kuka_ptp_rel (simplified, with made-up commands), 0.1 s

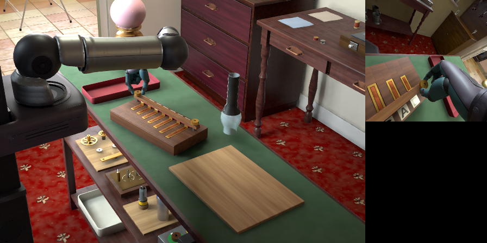R joints 11 96 76 68 -53 69 -87, 498 292 82, 1 -2 -100, -68 74 -2, 10, tips 12 28 124, 16 63 125, 7 44 70, -10 40 62, -21 39 56. Torso joints 808. Base. Camera -311 -1161 940, 49 71 -51, 83 -56 2

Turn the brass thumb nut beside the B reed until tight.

PTP_REL {A1 1.60, A2 -2.31, A3 -2.81, A4 4.33, A5 -1.65, A6 -7.91, A7 10.08}
GRIP(0.0)
SET_middle({middle_x 0.0, middle_y 0.1, middle_z -1.6})
SET_ring({ring_x 0.1, ring_y 0.0, ring_z -1.7})
SET_little({little_x -0.6, little_y 0.0, little_z -1.7})
